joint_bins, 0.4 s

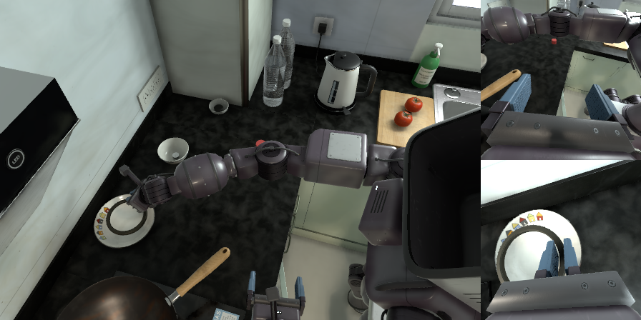R joints 133 27 -76 35 50 -56 -126, 1063 -12 85, 71 -7 -70, -9 -100 0, 13. L joints 30 89 40 142 -49 39 -33, 550 182 262, 20 -93 -30, -98 -19 -7, 94. Torso joints 18. Camera 538 435 1050, 19 -57 -80, -96 -29 -2

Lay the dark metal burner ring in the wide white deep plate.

128 127 128 125 129 129 126 1 128 128 128 128 128 128 128 255 128
